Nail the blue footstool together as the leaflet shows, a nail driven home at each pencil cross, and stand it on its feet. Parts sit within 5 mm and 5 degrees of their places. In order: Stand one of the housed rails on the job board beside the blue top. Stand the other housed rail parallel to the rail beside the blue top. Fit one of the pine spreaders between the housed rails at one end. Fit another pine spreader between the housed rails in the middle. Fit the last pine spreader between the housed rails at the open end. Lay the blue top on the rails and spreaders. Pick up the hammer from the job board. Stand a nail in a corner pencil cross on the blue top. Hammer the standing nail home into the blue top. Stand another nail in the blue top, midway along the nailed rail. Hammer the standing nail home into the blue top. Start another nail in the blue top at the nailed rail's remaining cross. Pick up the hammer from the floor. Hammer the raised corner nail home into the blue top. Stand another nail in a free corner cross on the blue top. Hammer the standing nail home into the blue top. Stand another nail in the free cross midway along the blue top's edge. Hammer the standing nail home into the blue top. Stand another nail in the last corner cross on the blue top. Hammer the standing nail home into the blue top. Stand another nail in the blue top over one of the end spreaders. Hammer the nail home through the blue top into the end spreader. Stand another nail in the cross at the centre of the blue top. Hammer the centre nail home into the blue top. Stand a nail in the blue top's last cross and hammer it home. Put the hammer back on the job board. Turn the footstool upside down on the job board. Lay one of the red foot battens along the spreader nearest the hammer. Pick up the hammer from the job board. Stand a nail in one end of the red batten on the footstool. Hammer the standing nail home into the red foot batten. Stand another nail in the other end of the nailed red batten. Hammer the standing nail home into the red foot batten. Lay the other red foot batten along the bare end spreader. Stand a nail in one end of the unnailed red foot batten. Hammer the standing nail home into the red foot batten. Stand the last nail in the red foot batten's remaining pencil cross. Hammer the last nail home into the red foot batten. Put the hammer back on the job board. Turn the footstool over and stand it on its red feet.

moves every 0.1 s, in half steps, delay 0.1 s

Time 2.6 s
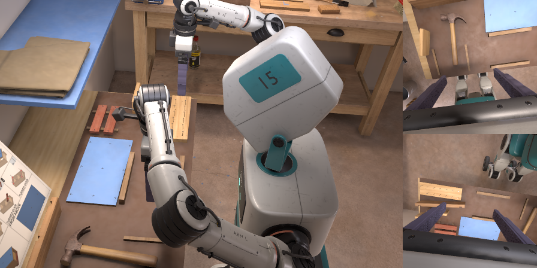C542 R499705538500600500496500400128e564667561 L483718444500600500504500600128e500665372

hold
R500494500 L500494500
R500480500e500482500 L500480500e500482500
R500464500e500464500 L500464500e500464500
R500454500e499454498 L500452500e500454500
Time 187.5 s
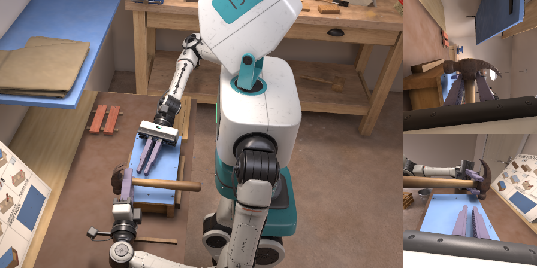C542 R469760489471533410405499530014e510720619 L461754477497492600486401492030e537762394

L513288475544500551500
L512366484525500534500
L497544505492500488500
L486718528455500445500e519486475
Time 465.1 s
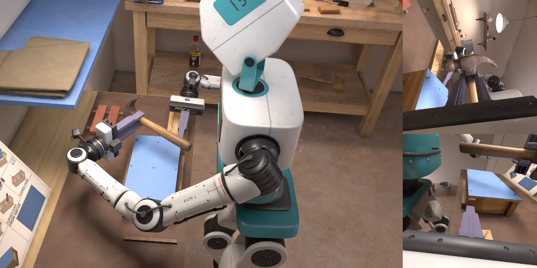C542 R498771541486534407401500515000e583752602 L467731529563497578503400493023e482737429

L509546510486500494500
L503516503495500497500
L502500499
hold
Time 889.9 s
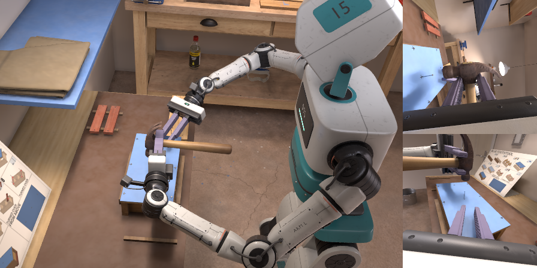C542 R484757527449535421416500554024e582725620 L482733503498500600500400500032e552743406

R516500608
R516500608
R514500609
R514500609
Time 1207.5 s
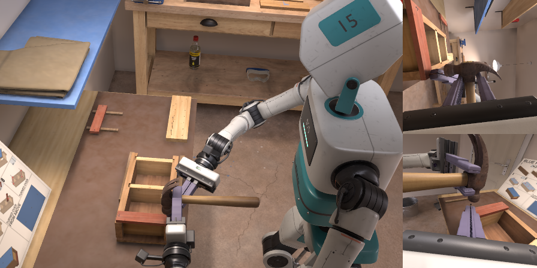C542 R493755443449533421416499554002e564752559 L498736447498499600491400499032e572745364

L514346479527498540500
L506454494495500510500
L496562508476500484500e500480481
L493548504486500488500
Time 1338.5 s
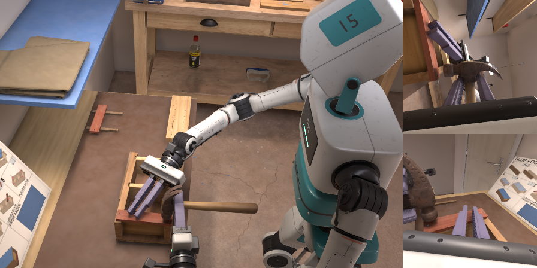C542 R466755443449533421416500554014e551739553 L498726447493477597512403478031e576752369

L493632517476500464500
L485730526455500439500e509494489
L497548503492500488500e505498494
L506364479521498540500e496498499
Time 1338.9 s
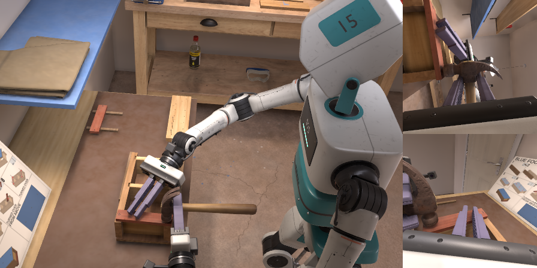C542 R467755443449533421416499554014e551739553 L498744450491492599494401491031e578751367

L503368478508500527500e493478479
L505482490467500489500e494444449
L501536497469498481500
L497514497
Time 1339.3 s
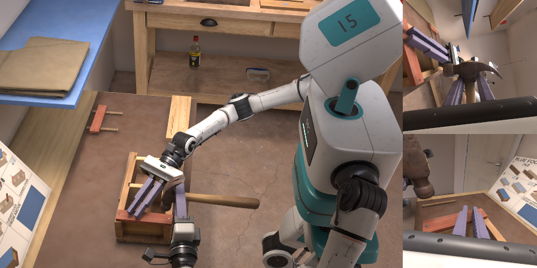C542 R467755443449533421416500554014e551739553 L499731447491498600501400498031e577745361

hold
hold
hold
L500498500
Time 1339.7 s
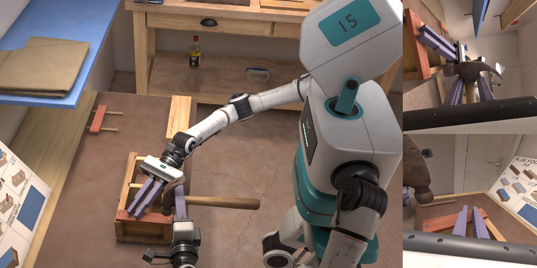C542 R467755443449533421416500554014e551739553 L499732446491500600500400500031e577744361

R501514502
R501516502
R500516500
R499518498
R501516497
R501516497
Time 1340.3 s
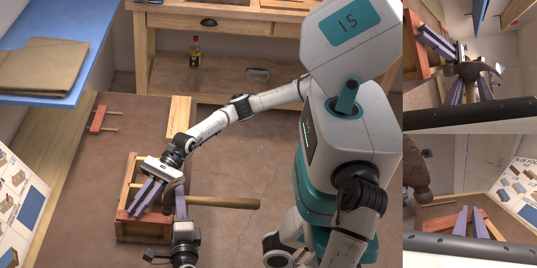C542 R467755442449532420416500554014e551739552 L499732446491500600500400500031e577744361

R501516497
hold
R500518500
hold
hold
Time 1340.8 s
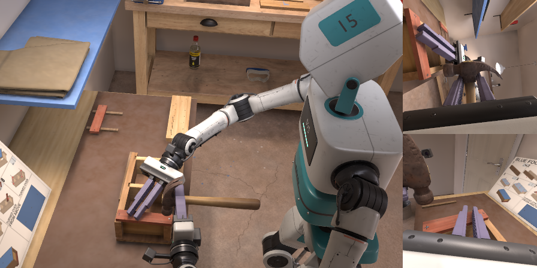C542 R467755442449532420416500554014e551740552 L499732446491500600500400500031e577744361

R500512506505496496486
R497506516505490496500
R490508522506480498500e489482504
R485508526506472498500
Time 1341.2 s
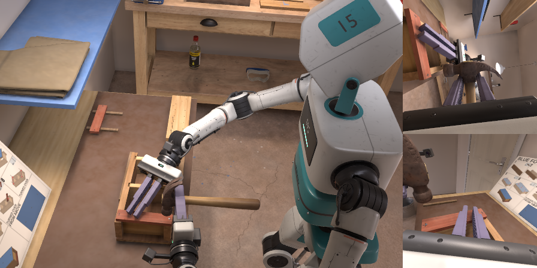C542 R465755445455534417412500548014e549737553 L499732446491500600500400500031e577745361

R484508528504466499500
R486506528504464499500
R488506527502466499500
R490504522502470499500
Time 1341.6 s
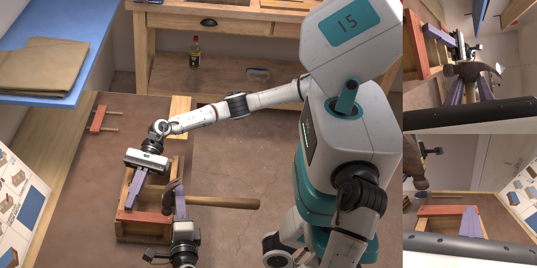C542 R462756451477536410403500524000e545732545 L499732446491500600500400500031e577745361

R493508513500482500500
R498514501500492500500
R499518496
R498512494
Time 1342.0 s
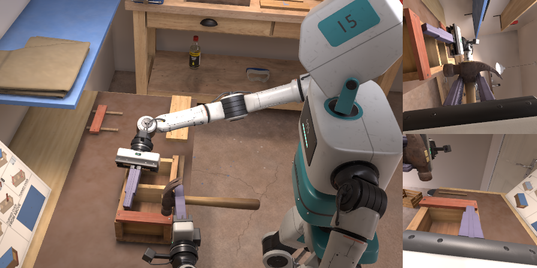C542 R461758452486536408401500515000e542728537 L499732446491500600500400500031e577745361

R499510492
R501510489502500499500
R500510485
R501510483
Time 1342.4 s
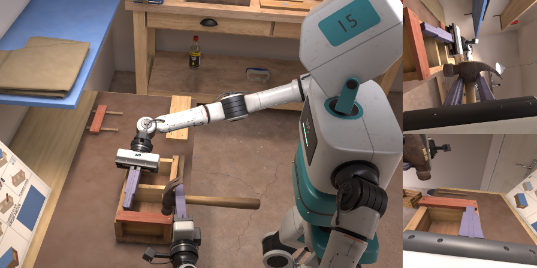C542 R461758451486536408401500515000e542727536 L499732447491500600500400500031e577745361

hold
hold
hold
R501502497
R503494501
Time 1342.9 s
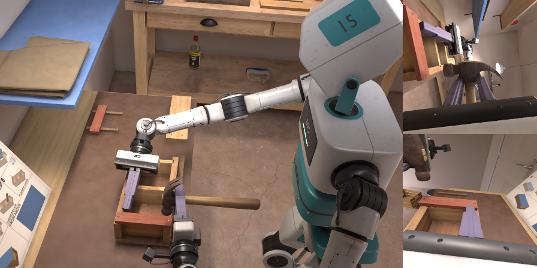C542 R461758450486536408401499515000e542727536 L499732447491500600500400500031e577745361

R502492499
R501494497
R500496494
R500498494
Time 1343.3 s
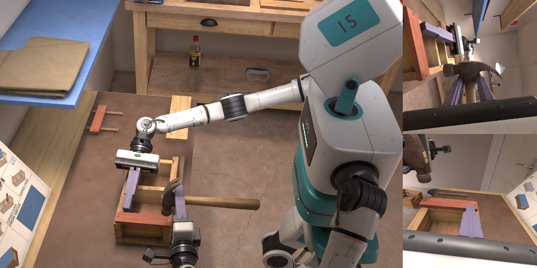C542 R461757450486536408401500515000e542727536 L499732446491500600500400500031e577745361

R500498494
R502500493
R499500492
R500500494
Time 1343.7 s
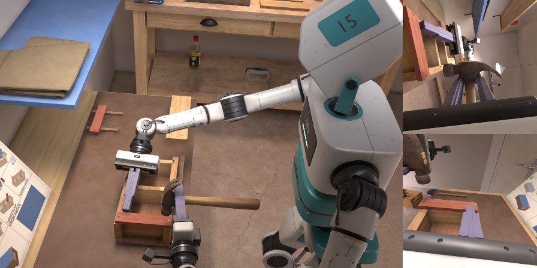C542 R461757448486536408401500515000e542726535 L499732446491500600500400500031e577745361

hold
hold
R500500500
hold
R501498502500500500510 L503496503
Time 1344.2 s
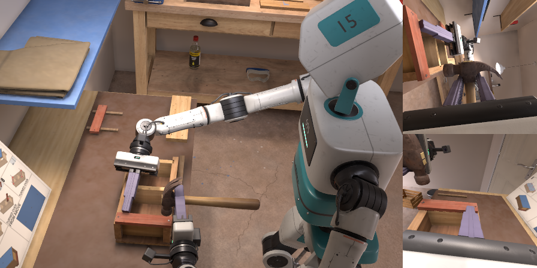C542 R461757447486536408401500515000e542726534 L499732446491500600500400500031e577745361

R501488510500500500507 L516490516
R501476516500500500515 L531482532
R504456518 L545474551500498500500
R505440515500500500519 L554470558
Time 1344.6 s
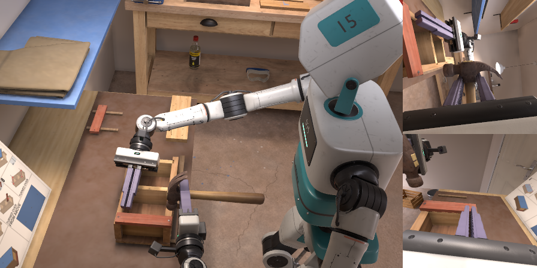C542 R461752450486536408401500515015e542726539 L504729453490500599500400500031e580745359

R512440513 L550472551500498500500
R524454509 L540478540
R545492503 L522488522
R560528498
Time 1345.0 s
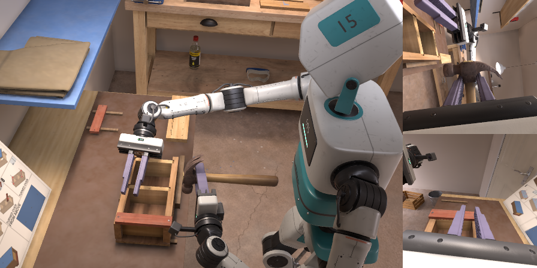C542 R467743452485537408401500516024e543727548 L513724462488500599500400500031e583744358

R560540496 L500498500
R546530498
R525514498
R508504499
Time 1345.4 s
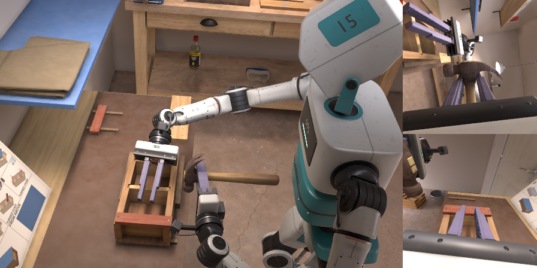C542 R476750452485536408401500516024e548734555 L513724462489500599500400500031e582744358

R502502499
hold
hold
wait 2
R497498499
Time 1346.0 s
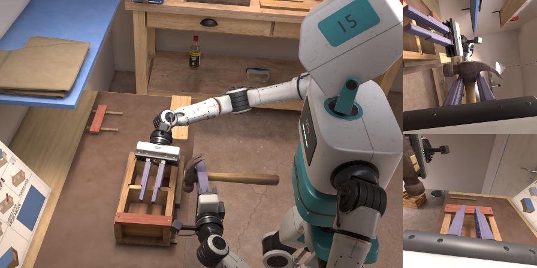C542 R477750452486536408401500515024e548734555 L513724462489500599500400500031e582744358

hold
R500500500
hold
hold
B503500500
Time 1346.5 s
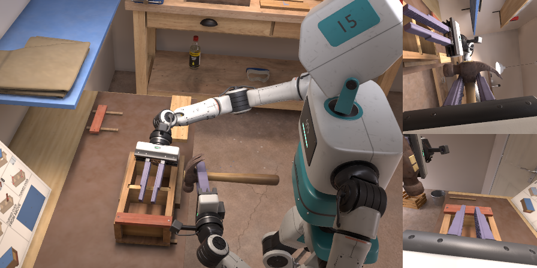C542 R476750451486536408401500515024e548734555 L513724462489500599500400500031e582744358

B513500500
B527500500
B541500500
B551500500
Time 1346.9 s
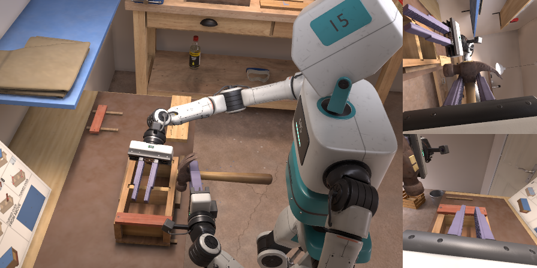C542 R466750452486536408401500515024e538734556 L503724463489500599500400500031e572744358

B558500500
B560500500
B558500500
B553500500
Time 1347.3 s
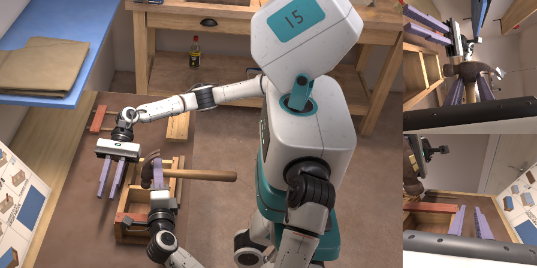C542 R440750454486537408401500515024e512734557 L476724464489500599500400500031e546744360

B544500501
B532500501
B519500500
hold
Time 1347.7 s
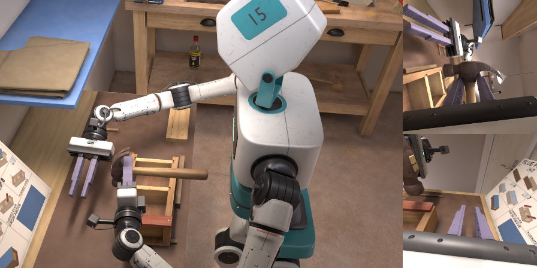C542 R425750454486536408401500515024e497734558 L461725465489500599500400500031e531744361

hold
hold
hold
hold
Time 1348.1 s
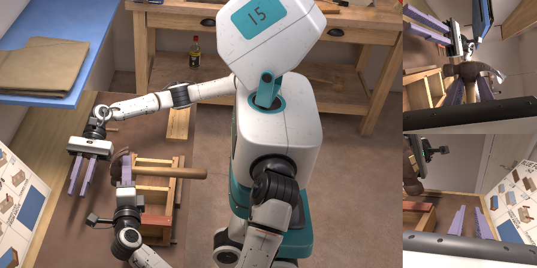C542 R425750454486536408401500515024e497734558 L462724465489500599500400500031e532744361

hold
hold
R513502521500502500500 L500500500
R525504547500504500500
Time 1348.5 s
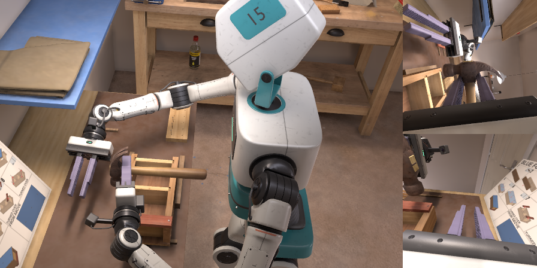C542 R426750456485537408401500516024e498735560 L462725465489500599500400500031e532744361

R537504570500506500500
R547504582498508501500
R551506589498508501500
R552506592500508500500
